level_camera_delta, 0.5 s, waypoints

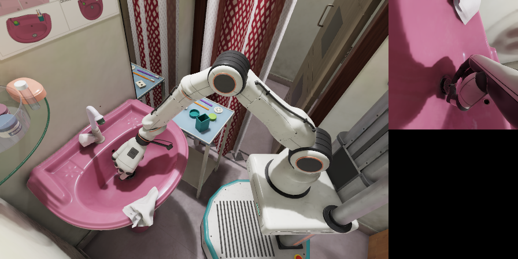R -255 903 511, -38 91 17, -42 -1 -91, 0, tips 25 51 154, 26 80 157, 9 64 89, -15 61 80, -31 59 72. Base. Camera 1572, 5 75 65, 100 -7 0

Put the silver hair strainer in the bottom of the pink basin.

R499506497504500500501t501505498i501495497m500500500r500500500l501500500
